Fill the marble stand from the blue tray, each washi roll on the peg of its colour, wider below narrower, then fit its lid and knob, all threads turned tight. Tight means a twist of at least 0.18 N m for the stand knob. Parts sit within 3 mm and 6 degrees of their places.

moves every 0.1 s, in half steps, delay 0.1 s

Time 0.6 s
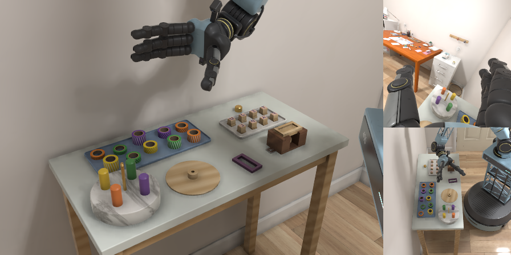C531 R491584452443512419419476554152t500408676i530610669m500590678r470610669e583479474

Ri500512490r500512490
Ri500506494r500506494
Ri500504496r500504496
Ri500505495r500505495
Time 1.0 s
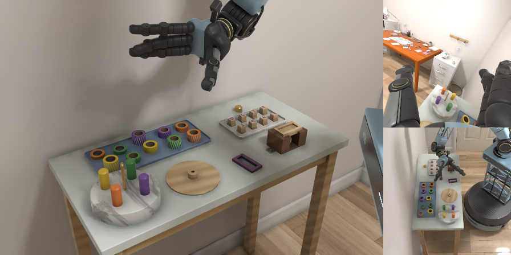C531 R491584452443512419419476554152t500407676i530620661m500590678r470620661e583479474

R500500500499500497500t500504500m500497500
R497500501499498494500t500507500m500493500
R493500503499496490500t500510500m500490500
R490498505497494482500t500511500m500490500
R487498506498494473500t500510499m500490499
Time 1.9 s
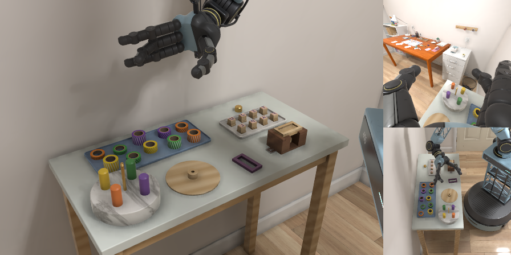C531 R486584455455528415412506548119t500425676i530619662m500568678r470619662e577477468

R470498510508496443500t500508500m500489500
R469496511511500445500t500508500m500489500
R471496512513504446500t500509500m500489500
R472496511514508447500t500509500m500488498
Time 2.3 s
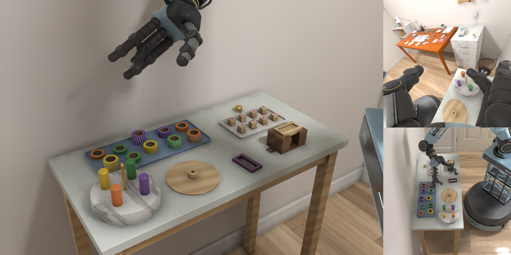C531 R480585457472547416421539548098t500433676i530619662m500555678r470619662e569476461

R470498510518510450500t500509500m500488493
R471498508521512452500t500509500m500488488
R471498508523514456500t500509500m500489485
R473498509525518457500t500509500m500490489
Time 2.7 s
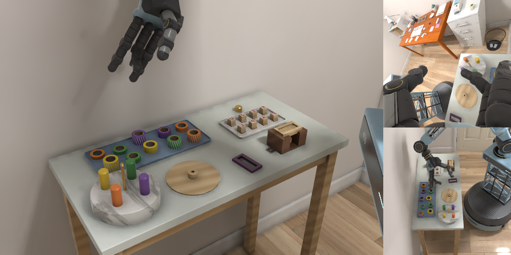C531 R475585460487565425444557560072t500443676i530619662m500539669r470619662e562476454

R471498508526520459500t500509496m500497494
R471498508528522463500t500510491m500497498
R471498508530524467500t500511486
R473498509531526470500t500511485
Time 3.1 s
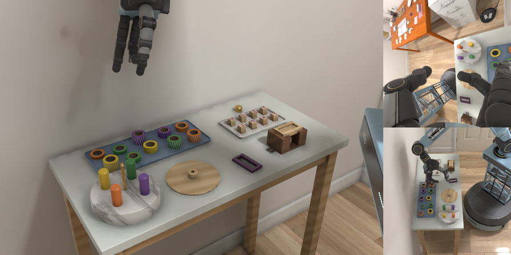C531 R469585462498580440472557577054t500455671i530619662m500532660r470619662e556475446

R474500507532528473500t500510490
R474500507533530478500t500505500i500504497m500492497r500504497
R474500507533530481500t500496504i500505495m500499500r500505495
R474500507533532485500t500498499i500505495m500501501r500505495
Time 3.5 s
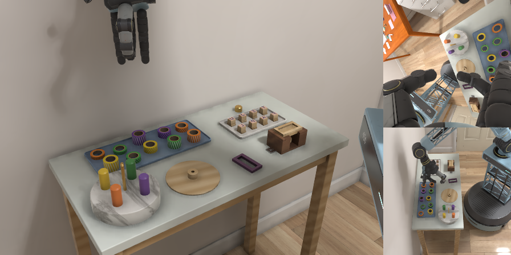C531 R463585465504592460500540592039t500466660i530621661m500528659r470621661e552474437

R473502509534534488500t500501497
R476502508533534493500t500501498i500502499m500499499r500502499
R475500506533534497500t500506499i500496504m500489496r500496504
R475500506532536501500t500500499i500501500m500501500r500501500
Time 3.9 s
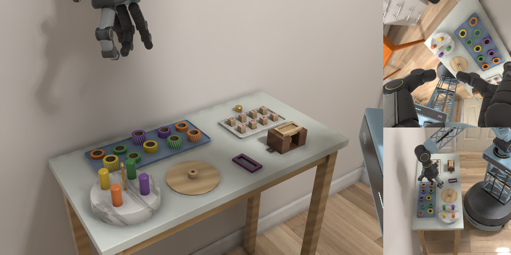C531 R458585467504598481526517595041t500465659i530625657m500529659r470625657e550473427

R476500508531536503500t500498500m500503501
R476502508531536508500t500500499i500502498m500507502r500502498
R476504508529536511500m500503501
R479502508526534514500i500502498r500502498
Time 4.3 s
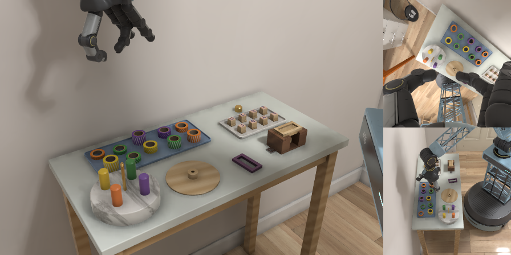C531 R452585469498600503550498586041t500465658i530623658m500530660r470623658e549472418

R477502509526534519500
R480502509522530521500t500501500
R482502505519526519500
R487502506514522516500
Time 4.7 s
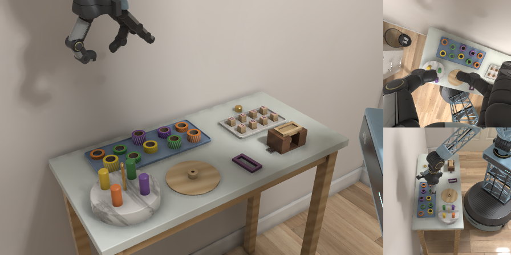C531 R447585472488597521570493571041t500467657i530623659m500530660r470623659e550470410

R488502504510516514500
R492502505507512511500
R495500504505508508500
R497502501502504504500
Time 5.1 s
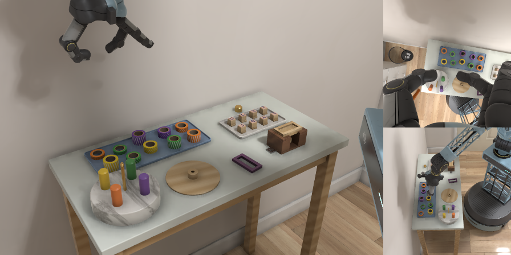C531 R445585473482594529578495562040t500467658i530623659m500530660r470623659e551470406

hold
hold
hold
hold
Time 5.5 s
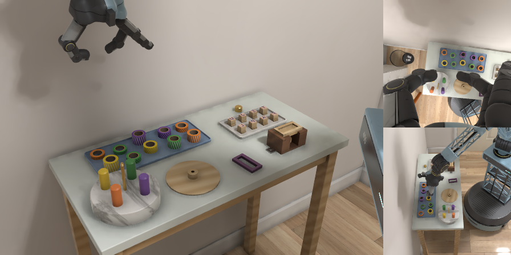C531 R445586473482594530579496561040t500467658i530623659m500530660r470623659e551470406

hold
R500504500
R500512500e500514500
R500522500e501524498
R500530500e503534499
R500536500e502538501
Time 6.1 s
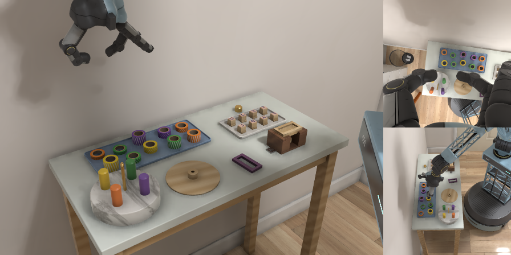C531 R445589473482594530579496561040t500467658i530623659m500530660r470623659e551474406

R502546501e500544500
R500554500e496546500
R500552500e496546500
R499546502e498544499
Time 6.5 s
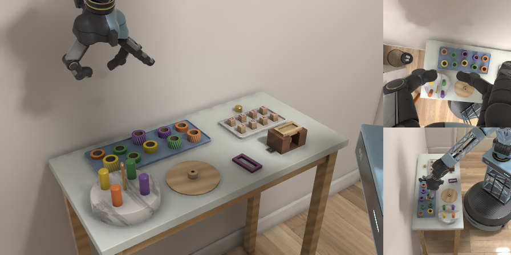C531 R445600473482594530579496561040t500467658i530623659m500530660r470623659e550484406

R500542500e500542500
R500542500e500542500
R500542500e500542500
R500540500e502542501
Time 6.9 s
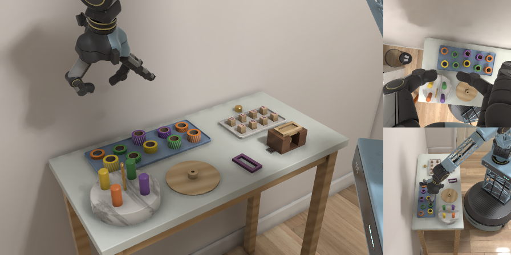C531 R445609473482594530579496561040t500467658i530623659m500530660r470623659e550493406

R500540500e502542501
R502540501e503542499
R500544500e500542500
R500542500e500542500
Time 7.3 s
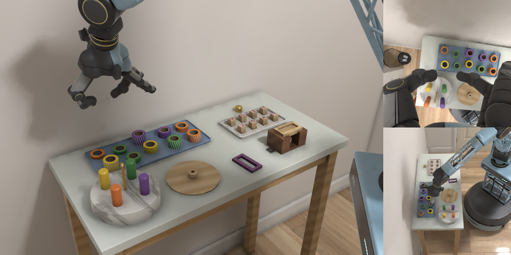C531 R445618473482594530579496561040t500467658i530623659m500530660r470623659e550502406

R500544500e500542500
R500540500e501542498
R500538500e501542498
R500540500e500542500
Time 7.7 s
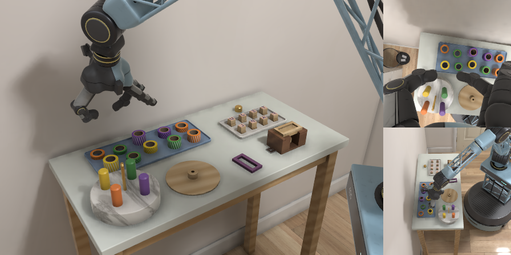C531 R445627473482594530579496561040t500467658i530623659m500530660r470623659e550511406

R500544500e500542500
R500544500e500542500
R500542500e500542500
R502540501e502542501
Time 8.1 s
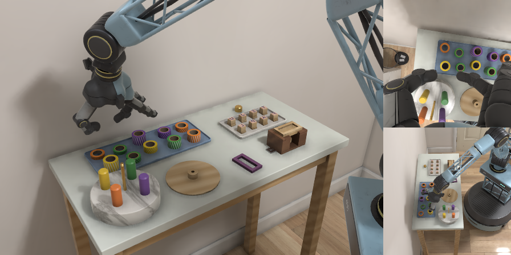C531 R445636473482594530579496561040t500467658i530623659m500530660r470623659e550520406

R502542501e502542501
R500542500e500542500
R500540500e500542500
R500540500e501542498
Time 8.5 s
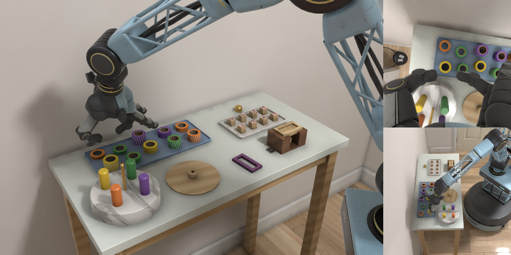C531 R445645473482594530579496561040t500467658i530623659m500530660r470623659e550529406

R500540500e500542500
R500538500e502540501
R500532500e504538500
R500522500e506530499
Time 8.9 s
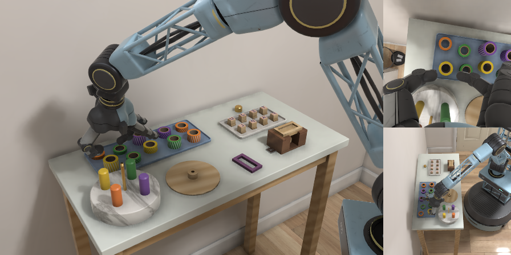C531 R445653473482594530579496561040t500467658i530623659m500530660r470623659e550538406

R500512500e503518499
hold
hold
hold
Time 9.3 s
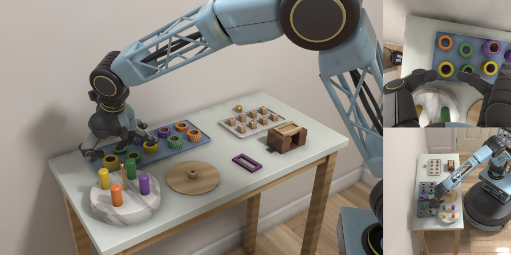C531 R445655473482594530579496561040t500467658i530623659m500530660r470623659e551540406

hold
hold
R497508505
R493514507
R491524506
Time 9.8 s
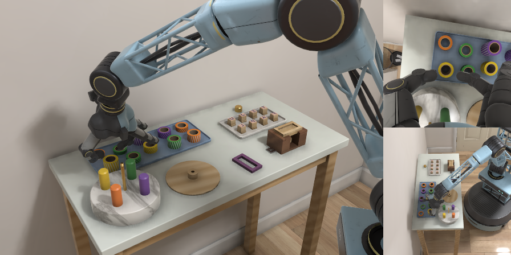C531 R444657474482594530579496561040t500467658i530623659m500530660r470623659e549541406

R495528504
R496528502
R500520500
R501510498
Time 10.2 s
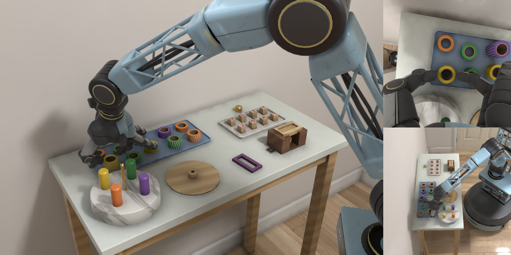C531 R443662474482594530579496561040t500467658i530623659m500530660r470623659e546543406

R500502500
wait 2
Rt500502500i500502498m500498500r500502498
Rt500505500m500495500
Rt500505500
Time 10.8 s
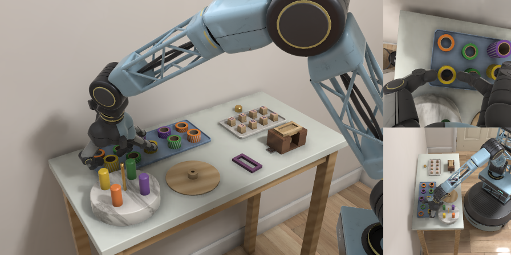C531 R443663474482594530579496561037t500468658i530622659m500529660r470622659e546543406

R500500500502498501500t500504500m500495500
Rt500500499m500497499
R500498500500498500500t500501499i500500499m500495498r500500499
R500488500t500503499i500499501m500494498r500499501
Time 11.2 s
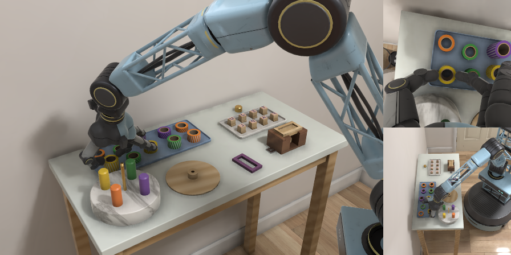C531 R443662474481594530578496562034t500470658i530621660m500527660r470621660e547542406

R501472498500496500500i500499501r500499501
R502452494500484500500t500504499i500499501m500494498r500499501
R503438488500472500500t500505498i500496503m500493497r500496503
R504432474500466500500i500493505m500492497r500493505
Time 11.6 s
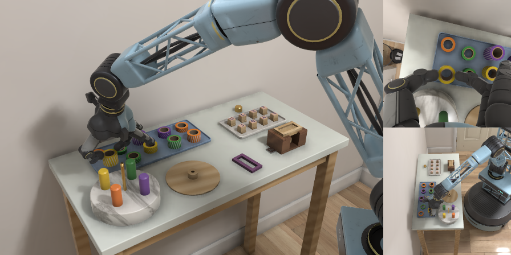C531 R443653473478593528571495571033t500470658i530618663m500526660r470618663e553539408

R506438457500462500500t500506498i500493505m500491497r500493505
R505450439500460500500i500493505m500490496r500493505
R508460432498460499500t500507497i500492505r500492505
R507470426498462499500t500508497i500494504m500488495r500494504
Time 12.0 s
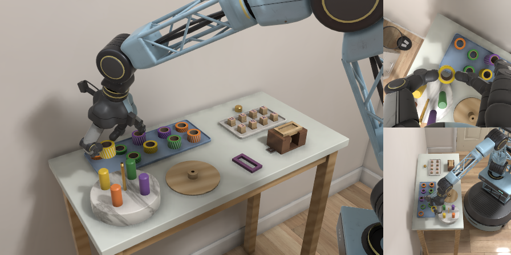C531 R444642461471593521548495588033t500470658i530609669m500526660r470609669e564533408

R507478426499462502500i500497502r500497502
R505482428499464502500t500509496i500497501m500487494r500497501
R507488436498470499500i500498501m500486494r500498501
R504494453498478499500t500510496i500498501m500485494r500498501
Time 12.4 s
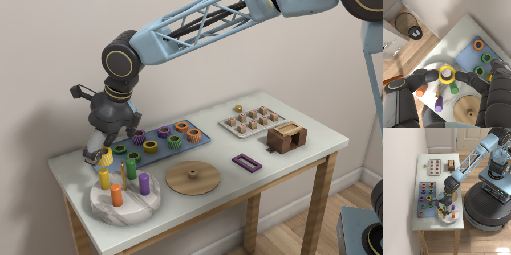C531 R445638446467593513524495597033t500470658i530604672m500526660r470604672e572530408

R503500473498486499500i500495502m500484493r500495502
R502502489
R501502498500498500500t500507497i500495502m500488495r500495502
R500500500t500505498i500494503m500492497r500494503
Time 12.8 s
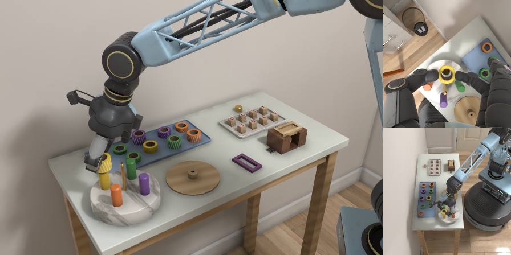C531 R446638442466594510517495598033t500470658i530599674m500526661r470599674e573529408

hold
hold
R498506499
R496510500
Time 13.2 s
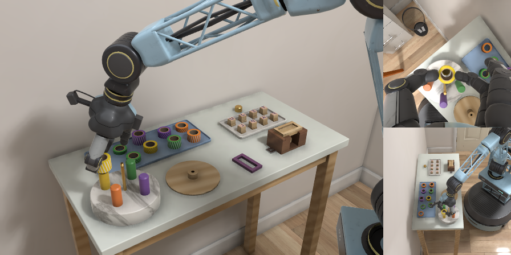C531 R446638442466593510517495598033t500470658i530594677m500526661r470594677e573530408

R496516500
R500520500
R502530501
R500538500
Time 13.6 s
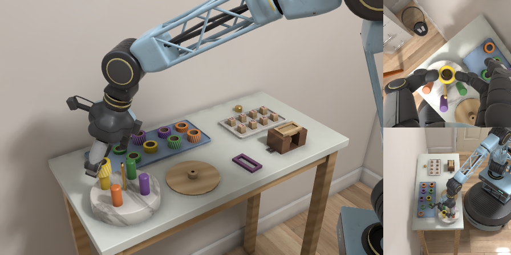C531 R445643442466594510517495598033t500470658i530594677m500526661r470594677e571530408

R500544500
R500546500
R498536499
R498522499
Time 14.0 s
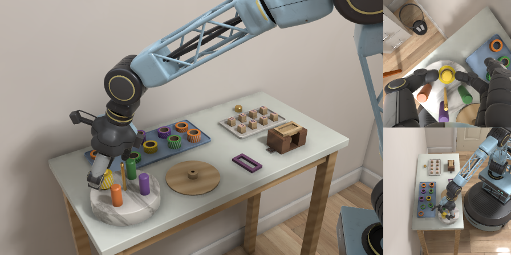C531 R445652442466594510517495598033t500470658i530594677m500526661r470594677e567532408

R502508501
hold
R500502500i500501500m500492496r500501500
Rm500492497
Rt500504498m500494497
Rt500501499i500499500m500498499r500499500
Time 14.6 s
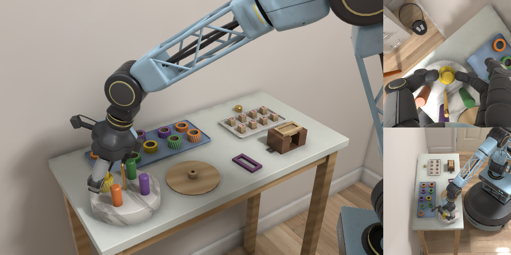C531 R445653442466593510517495598033t500471658i530594677m500526660r470594677e567532408

Rt500499500m500501500
R500500500500502500500
R500498500t500498500m500501500
R500488500m500502500
R501474503500502500500t500496500i500509496m500504500r500509496
R505458515500508500500t500498500i500517491r500517491
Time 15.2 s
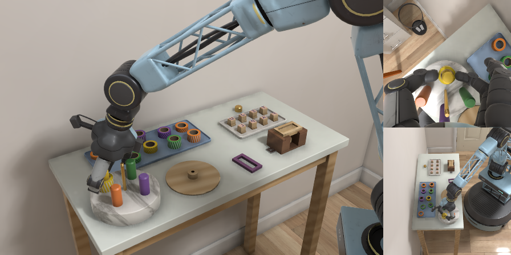C531 R445652442466593511518495598036t500469658i530594677m500528660r470594677e568532408

R507450533500514500500i500517491r500517491
R511466561498522499500i500516489r500516489
R515492585498530499500i500514490r500514490
R518512599498536499500i500512491r500512491
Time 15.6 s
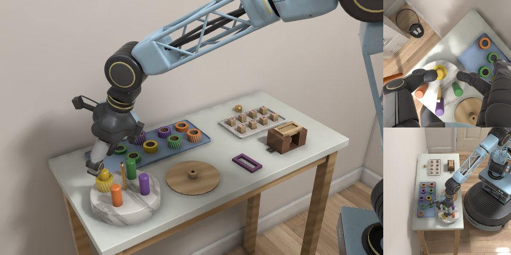C531 R447644451468594514531496595040t500467658i530614666m500531661r470614666e569531409

R519518602500536500500i500508493r500508493
R518522599500534500500
R519522597501534498500i500502498
R519520597501536498500
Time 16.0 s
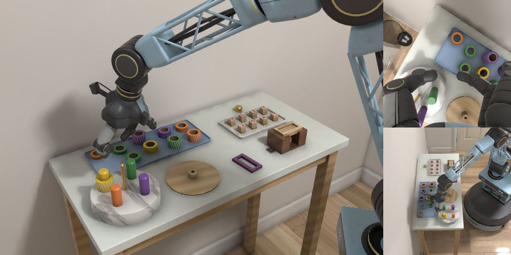C531 R451648473473594521554497584040t500467658i530623658m500531661r470623658e563534412

R518520599501536498500
R518524599500534500500
R517522596500534500500e461522528
R518522584501530498500
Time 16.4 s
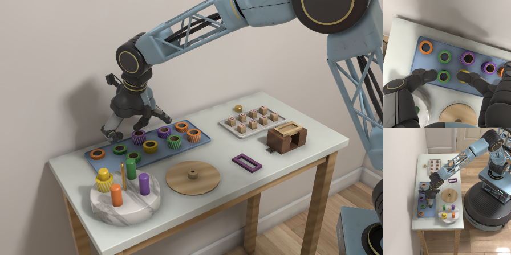C531 R455652494480594527574497567040t500467658i530624657m500531661r470624657e555538417

R512518567501524498500
R508516543500516500500
R505510527500510500500
R502506511
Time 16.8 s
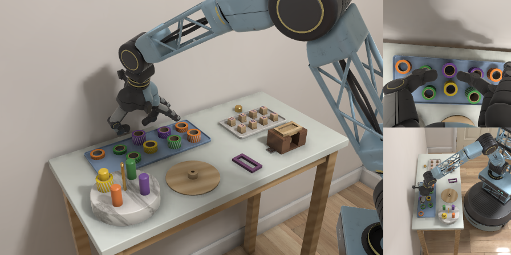C531 R458656507485595529584496555040t500467658i530624657m500531661r470624657e550542420

hold
hold
hold
R503512499
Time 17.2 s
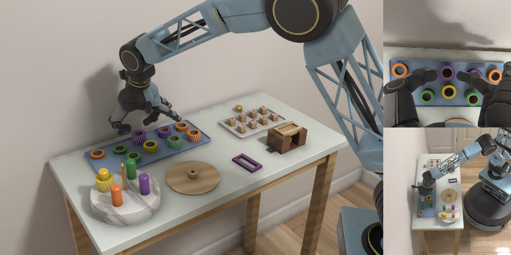C531 R458657507486595529584496554040t500467658i530624657m500531661r470624657e549542420

R506524499503502499500
R503530499
R500524500
R500512500
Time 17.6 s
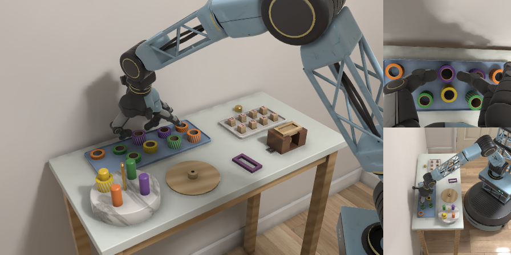C531 R459662507486594530585495553040t500467658i530624657m500531661r470624657e547543420

R500504500
hold
hold
R500500500500498500500t500504500m500496500
Rt500506500m500494500
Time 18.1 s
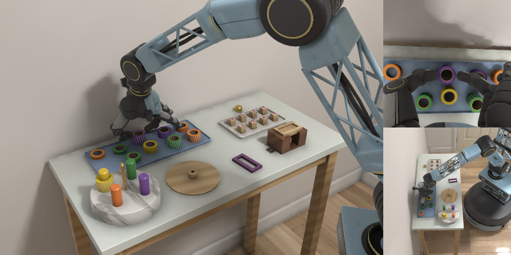C531 R459662507486594531584495553040t500467658i530624657m500531661r470624657e547543420

Rt500505500
Rt500499500m500499500
R500500500500498500500t500501499i500498502m500494497r500498502
R500498500i500494505r500496504
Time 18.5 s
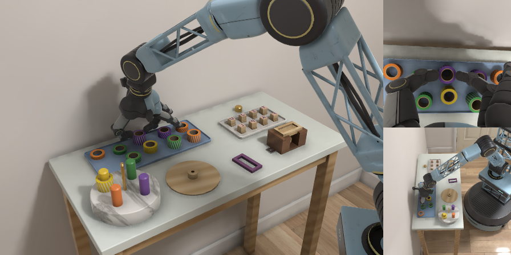C531 R459662507486594530584495554034t500470658i530624657m500528661r470624657e547543420

R500488500t500503499i500493506r500495505
R502474494500498500500i500494505m500495498r500493506
R505456473500492500500t500504498i500493505m500494498r500495504
R510444447500488500500t500505498i500493505r500496503
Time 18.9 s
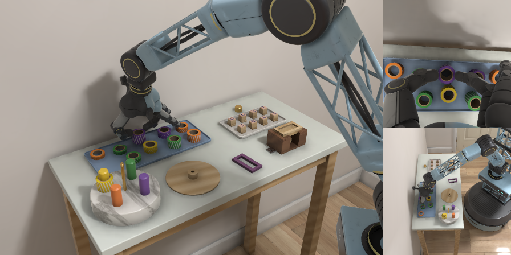C531 R459659506485594530583495556033t500470658i530618663m500526660r470618663e551541419

R514446421498484499500i500492506r500493505
R518454407498482499500i500492505m500493498r500492506
R520462401500482500500t500506498i500492505m500492497r500492505
R519464399500482500500t500506497i500492505m500490496r500493505
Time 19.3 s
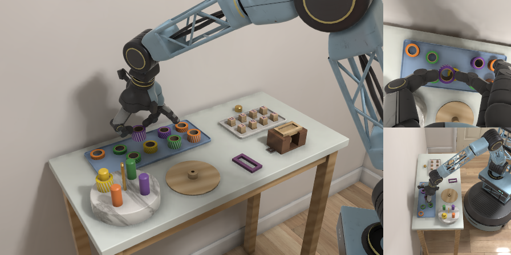C531 R462648489482594528576495565033t500470658i530608670m500526660r470611668e565533411

R517466397498482499500t500507497i500492505m500489496
R517466397498484499500t500508496i500494503m500488495r500495503
R517468397498484499500t500509496i500497501m500487494r500501499
R519468399498482499500i500499500
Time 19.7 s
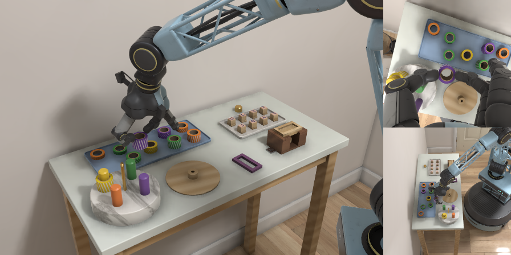C531 R466641467478594526567496574033t500470658i530599675m500526660r470604673e579527406

R519470399498482499500t500510496i500497501m500485494r500500499
R518474400498482499500m500484493r500497502
R514492410498484499500i500496501r500495503
R514506426498486499500i500498501r500494503
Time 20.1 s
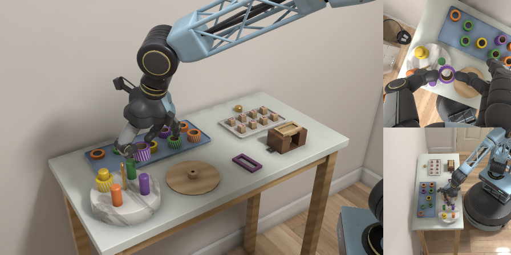C531 R469635446475594522556496582032t500471658i530597675m500526661r470604672e591524404

R508516453498490499500t500509496i500498501m500486494r500497501
R503518481498494499500t500506497m500491496r500498501
R500514496t500505498m500492497r500497501
Rr500496502
